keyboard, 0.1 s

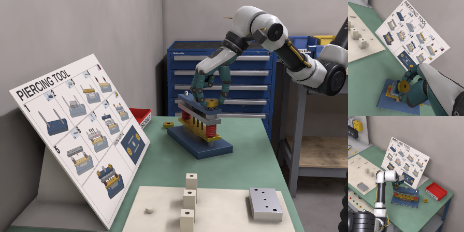R 95 252 891, 0 100 0, -98 0 -20, 32, tips 15 22 124, 23 69 125, 6 69 125, -10 40 66, -22 39 60. Base. Camera 1263, -1 31 95, 100 2 0

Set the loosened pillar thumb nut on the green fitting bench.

> q1 x4 thumb 0 2 0 index 0 2 0 middle 0 3 0
